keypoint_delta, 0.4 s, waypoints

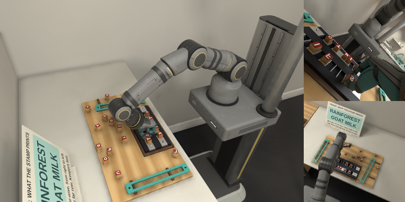R 16 702 637, 2 100 2, 92 -3 38, 7, tips 14 25 104, 14 51 105, 6 38 52. Base. Camera 754, 3 63 77, 100 -5 0

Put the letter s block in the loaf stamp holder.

R496501503501501494510500498t502497500i500504500m500500500 B500500500
